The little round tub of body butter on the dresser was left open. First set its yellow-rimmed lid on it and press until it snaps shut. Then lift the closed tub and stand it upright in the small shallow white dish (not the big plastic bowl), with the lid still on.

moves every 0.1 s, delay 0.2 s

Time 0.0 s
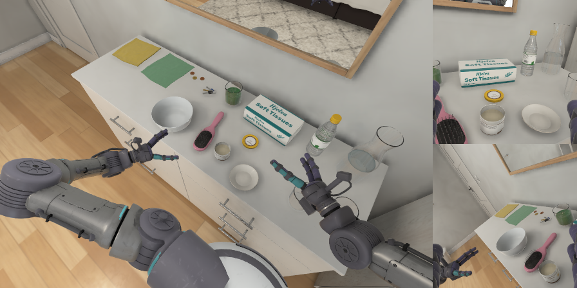C557 R538599303458507591583543535083t500450596i508549597m492549597e582569224 L464640340590507542543500410083t500550596i508451597m492451597e415594288

hold
L505503502499499501500
L513507506498497503500
L523513511497495505500
L532519517495493507500
L538522520494491509500
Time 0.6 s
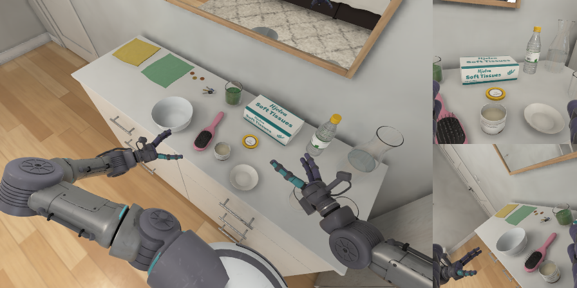C557 R539600303458507591583543535083t500450596i508549597m492549597e583569223 L469643341589510545545499411083t500550596i508451597m492451597e416596288

L540523521494490510500
L537522518494491509500
L532518514494493508500
L528516512495494507500
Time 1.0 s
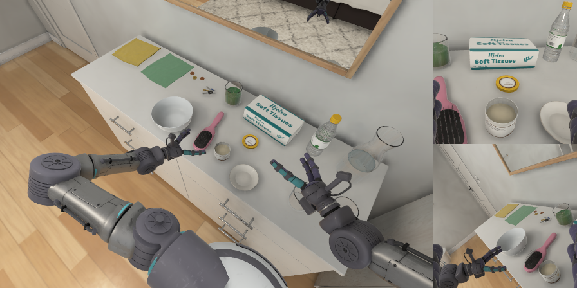C557 R538600303458507591583543535083t500450596i508549597m492549597e582569224 L484652351580525555557499418083t500550596i508451597m492451597e417605297

L528516514496494507500
L530519516495492508500
L533521518494491508500
L537523519494491509500
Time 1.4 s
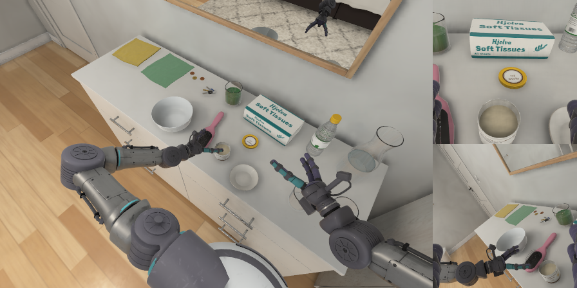C557 R539600303458507591583543535083t500450596i508549597m492549597e583569223 L498660356572537559564499423083t500550596i508451597m492451597e424614307

L540525520493491510500
L542525520493491511500
L542525520493490511500
L540524520494490510500
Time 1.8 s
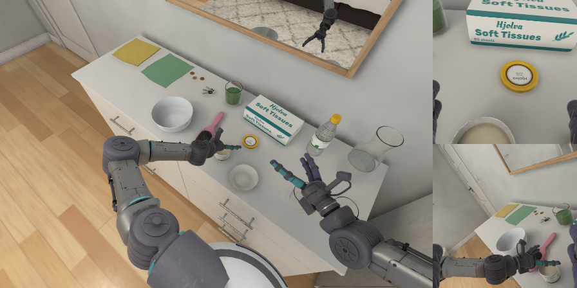C557 R538600303458507591583543535083t500450596i508549597m492549597e582569224 L513670365558552563574501432083t500550596i508451597m492451597e439623320

L537522518494491509500
L529516514495494506500
L520510509497496504500
L510505505
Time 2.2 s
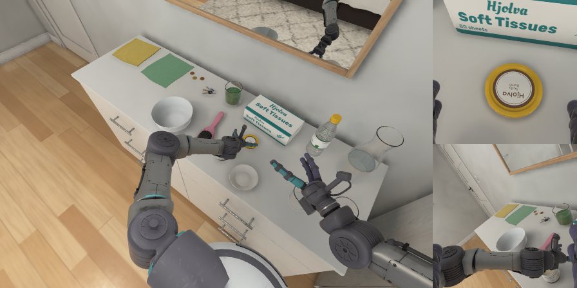C557 R538600303458507591583543535083t500450596i508549597m492549597e582569224 L530680373541564565581506442083t500550596i508451597m492451597e463628327

L503501502500499501500
hold
hold
L502508504
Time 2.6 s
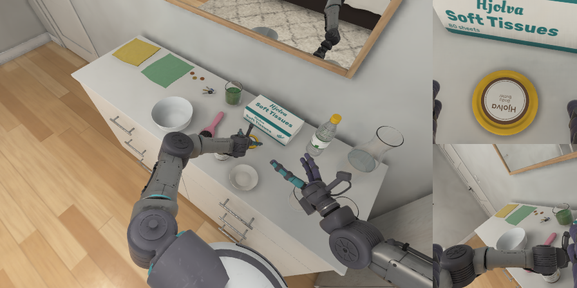C557 R538600303458507591583543535083t500450596i508549597m492549597e582569224 L533682375537567565583508444083t500550596i508451597m492451597e472629327

L505516509
L506519509
L504519507
L502517504
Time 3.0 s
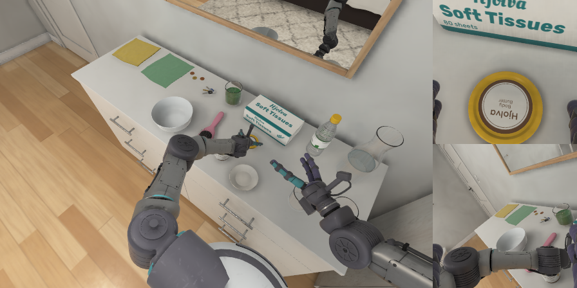C557 R538600303458507591583543535083t500450596i508549597m492549597e582569224 L535686378537567565583508445083t500550596i508451597m492451597e475631326

L501514501
L500508500
hold
hold
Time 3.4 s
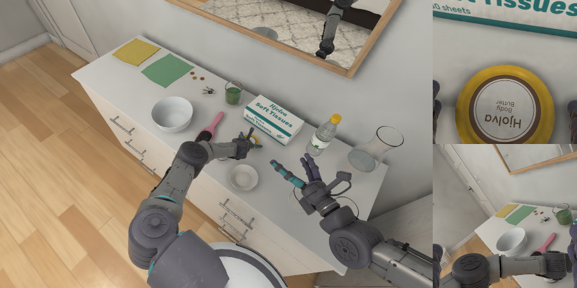C557 R538600303458507591583543535083t500450596i508549597m492549597e582569224 L536693379537567565583508444083t500550596i508451597m492451597e481635324

Lt500498500i500502500m500502500
Lt500495500i500505500m500505500
Lt500491500i500508500m500508500
Lt500489500i500510500m500510500
Lt500489500i500508500m500508500
Lt500496502i500502501m500502501
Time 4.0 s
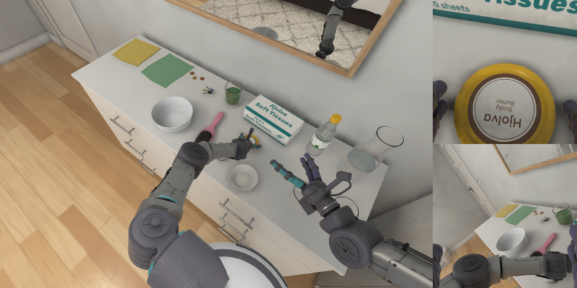C557 R538600303458507591583543535083t500450596i508549597m492549597e582569224 L536693379537567565583508444076t500545596i508457597m492457597e481636323

Lt500493502i500505501m500506501
Lt500493501i500505501m500508501
Lm500509501
Lt500492500i500505500m500510501
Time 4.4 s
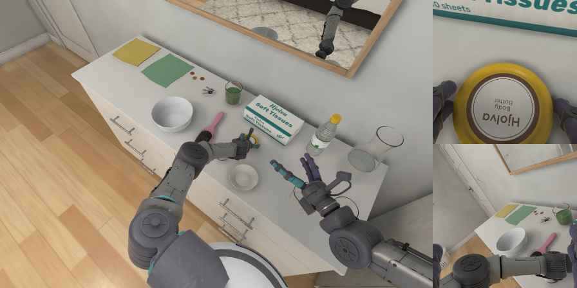C557 R539600303458507591583543535083t500450596i508549597m492549597e583569223 L537693379537567564583508444066t500539597i508463598m492460597e482636323

Lt500491500i500504500m500511501
Lm500512500
Lt500491500i500503499m500513500
L500499500t500490500i500503499m500514500
L498491499
L494481498
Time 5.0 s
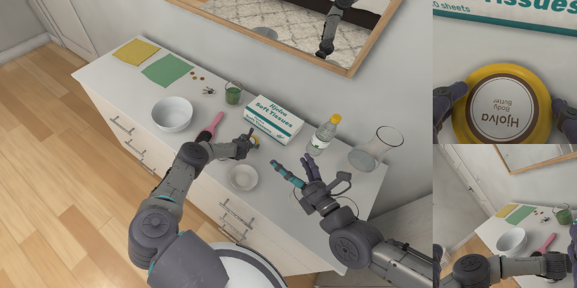C557 R538600303458507591583543535083t500450596i508549597m492549597e582569224 L536693379537567565583508444061t500537596i508470598m492460597e481636323

L488473495t500491500m500513501
L481468492t500492500i500499500m500512501
L473469489500501500500t500494500i500498500m500511501
L466473487500502500500t500495500i500497500m500510501
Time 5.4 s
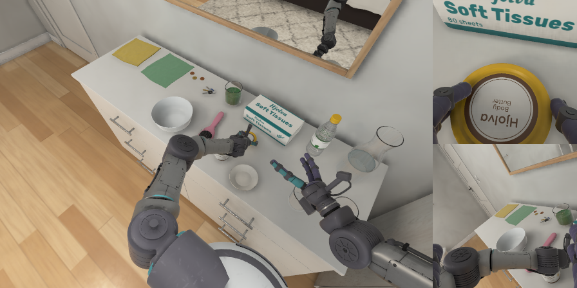C557 R538600303458507591583543535083t500450596i508549597m492549597e582569224 L532685378537567565583508444060t500537596i508472597m492460596e475631326

L462480485500503500500t500496500i500497500m500509501
L462486485
L470491488499502500500i500499500m500512501
L479494492t500492501i500501500m500513501
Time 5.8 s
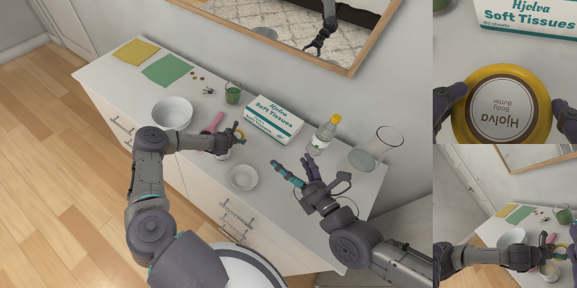C557 R538600303458507591583543535083t500450596i508549597m492549597e582569224 L517674372539567564581508442062t500538596i508469597m492460596e456622327

L489497496t500490501i500503500m500514501
hold
Lt500488500i500504500m500516500
Lt500489500m500514501
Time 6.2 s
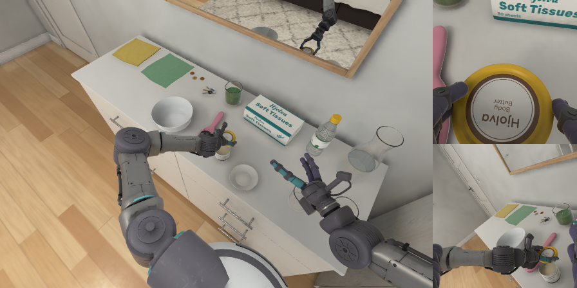C557 R538600303458507591583543535083t500450596i508549597m492549597e582569224 L509672369540567563580508441061t500538596i508470597m492460596e446620324

L500500499501500500500t500491500i500501500m500513501
L498504495502500501500t500493500i500499500m500512501
L496509490503500502500t500495500i500497500m500511501
L494513486504500503500t500496500i500496500m500510501
L494514485504500504500t500496500i500496500m500509501
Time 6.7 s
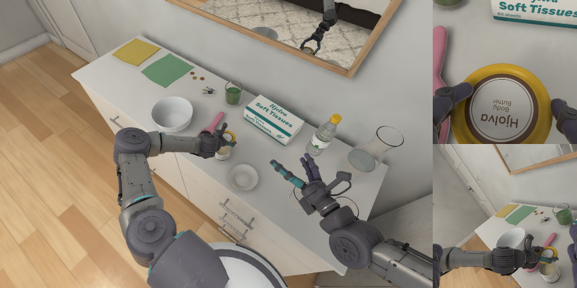C557 R538600303458507591583543535083t500450596i508549597m492549597e582569224 L509673368539566564580509441059t500537596i508473597m492460596e445620324

L496512489503500504500t500497501i500496500m500508501
L498510495502500503500t500495501i500499500m500509501e501507499
L498508499t500492501i500502500m500513501e501507499
L498505500t500488501i500505500m500514501
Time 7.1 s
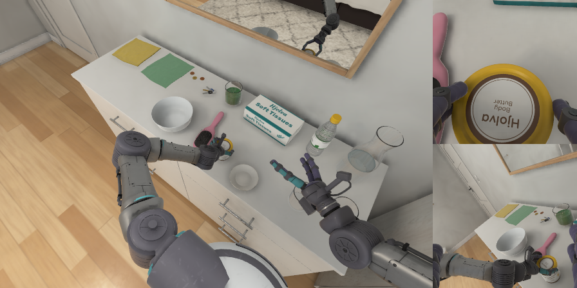C557 R538600303458507591583543535083t500450596i508549597m492549597e582569224 L507678363536565567580516442063t500538596i508469597m492460596e445623323

L498502501t500487500i500505500m500515500
L497501502i500504500
L498501502498500498500t500489500m500514501
L499502501497500496500t500492500i500499500m500513501
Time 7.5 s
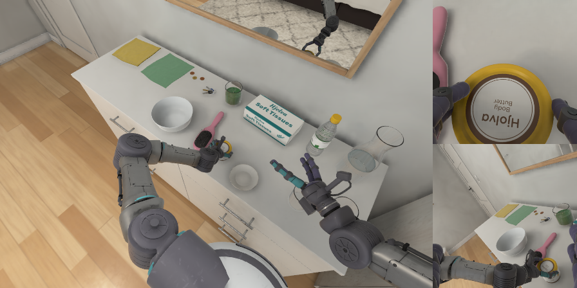C557 R538599303458507591583543535083t500450596i508549597m492549597e582569224 L506681363535565568579518442061t500538596i508471597m492461596e445624323

L499502501496500495500t500494500i500497500m500512501
L499502500496500494500t500496500i500496500m500510501
L500501500497500496500t500496500i500496500m500509501
Lt500497501i500496500m500508501
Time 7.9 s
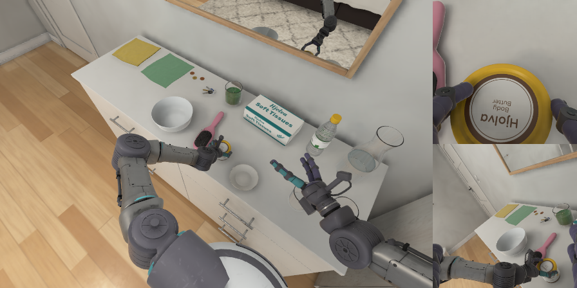C557 R538599303458507591583543535083t500450596i508549597m492549597e582569224 L506682364538566565580511441060t500537596i508472597m492460596e444624322

hold
Lt500494501i500500499m500512501
Lt500490500i500504500m500515501
Lt500491500m500511501
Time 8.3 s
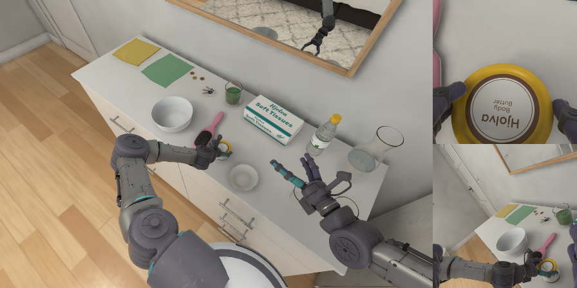C557 R538599303458507591583543535083t500450596i508549597m492549597e582569224 L506682364541566563580507441063t500538596i508468597m492460596e443624322

Lt500498500i500500501m500503500
Lt500501500i500497500m500499500
Lt500502500i500496500m500499500
Lt500502500i500496500m500499500
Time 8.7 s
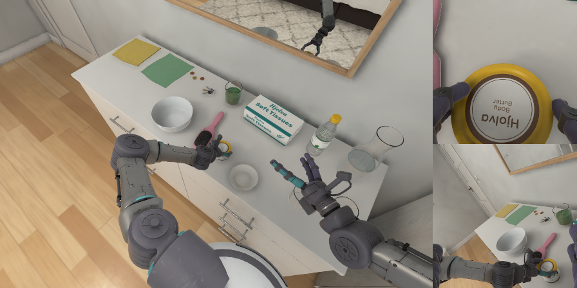C557 R538599303458507591583543535083t500450596i508549597m492549597e582569224 L506682364541566563580507441062t500538596i508470597m492460596e443624322

Lt500502500i500497500m500499500
Lt500503500i500496500m500497500
Lt500506500i500491500m500494500
Li500490500
Lm500498500
Lm500502501
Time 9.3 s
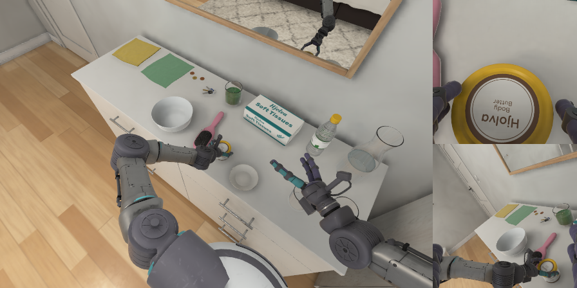C557 R538599303458507591583543535083t500450596i508549597m492549597e582569224 L506682364541566563580507441071t500542596i508464597m492456596e443624322

Li500498499
hold
L500496500
L499491500501500501500
L499490500502500503500
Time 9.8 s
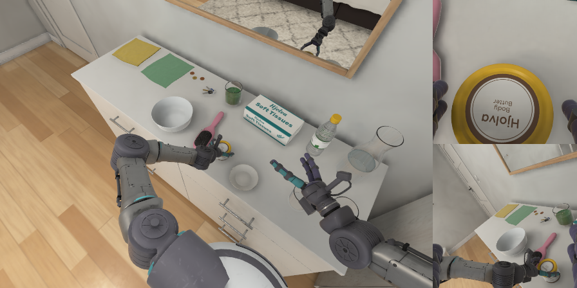C557 R538599303458507591583543535083t500450596i508549597m492549597e582569224 L506682364541566563580507441079t500546596i508456597m492455597e443624322

L500492499502500505500
L500495500
hold
hold
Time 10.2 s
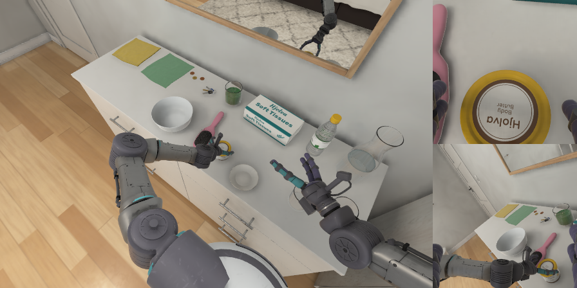C557 R538599303458507591583543535083t500450596i508549597m492549597e582569224 L505679364538566565580512441079t500546596i508455597m492455597e443622322

hold
Lt500496500i500504500m500503500
Lt500492500i500508500m500507500
Lt500489500i500510500m500510500
Lt500489500i500511500m500511500
Lt500492500i500512500m500511500
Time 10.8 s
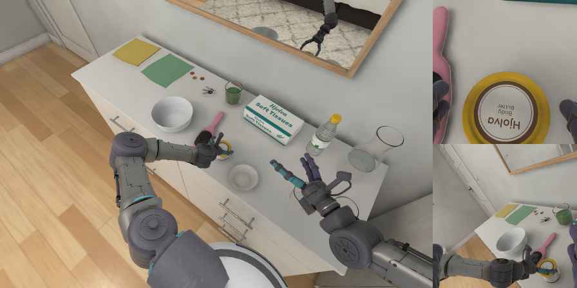C557 R538599303458507591583543535083t500450596i508549597m492549597e582569224 L505678364537566565580512441073t500543596i508459597m492458597e443622322

Lt500494500i500505500m500511500
Lt500495500i500505500m500505500
Lt500495500i500504500m500504500
Lt500502501m500503500
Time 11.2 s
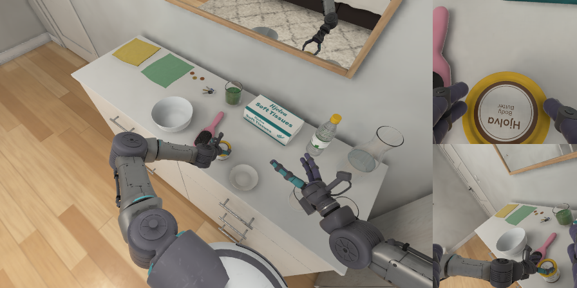C557 R538599303458507591583543535083t500450596i508549597m492549597e582569224 L505678364537566565580512441050t500532596i508471597m492470597e443622322

Lt500491499i500513498m500513498
Lt500501500i500501500m500501500
Lt500497499
L500501499
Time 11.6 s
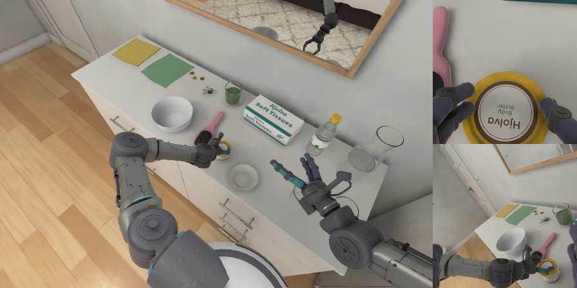C557 R538599303458507591583543535083t500450596i508549597m492549597e582569224 L505678364537566565580512441042t500530597i508476596m492476597e443622322

L500503500t500499500
L500505500
L500506500
L500507500
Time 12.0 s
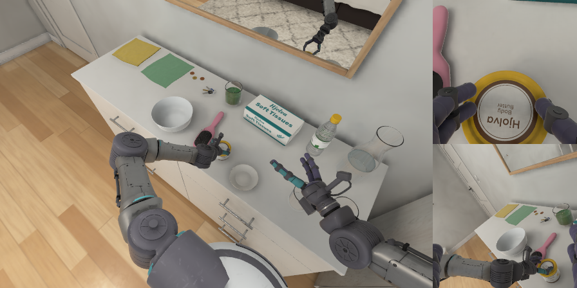C557 R538599303458507591583543535083t500450596i508549597m492549597e582569224 L505679364537566565580512441040t500527596i508475597m492475597e443622322

L499508500
L499509500
R500500501
L499506500m500502500
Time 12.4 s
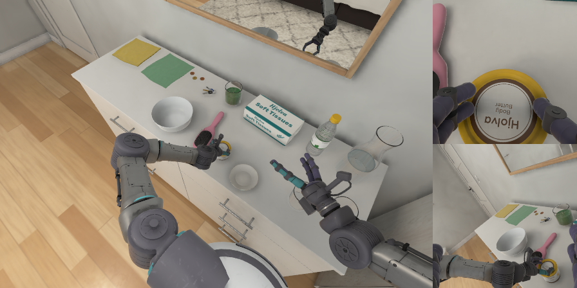C557 R539600303458507591583543535083t500450596i508549597m492549597e583569224 L507681363538566565580512441040t500525596i508475597m492474597e445624323

L498501501t500502501
L498497501m500503500
L499494500t500502501
L500493500m500501500
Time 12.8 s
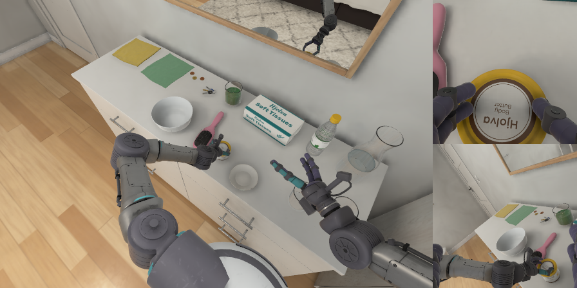C557 R539600303458507591583543535083t500450596i508549597m492549597e583569223 L507680363538566565580512441040t500525596i508475597m492474597e444623322

Lt500499500m500499500
L500498500m500499500
hold
hold
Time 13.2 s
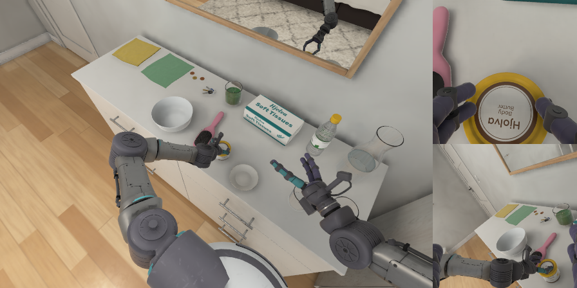C557 R538599303458507591583543535083t500450596i508549597m492549597e582569224 L505678364537567565580512441041t500527596i508475597m492475597e443622322

L500503500
L500506500
L500507499
L500507499
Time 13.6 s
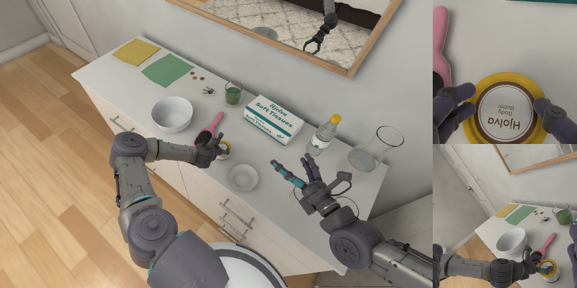C557 R538599303458507591583543535083t500450596i508549597m492549597e582569224 L505678364537566565580512441040t500526596i508475597m492475597e443622322

L499507500
L499509500t500501500
L499510500
L498511501t500502501
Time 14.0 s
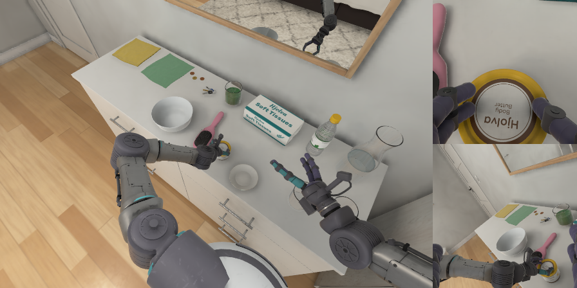C557 R539600303458507591583543535083t500450596i508549597m492549597e583569224 L507681363538566565580512441039t500525596i508475597m492475597e445623323

L498511501t500503501
Lm500501501
Lt500504501m500502501
L500501502500500500500t500504502
Lm500503501
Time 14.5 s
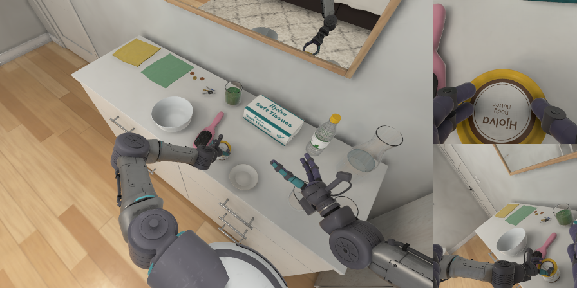C557 R539600303458507591583543535083t500450596i508549597m492549597e583569224 L507681364539565565580511441039t500524595i508475597m492474596e445624323

Lt500504502
L500502499
Lm500501500
L500501500
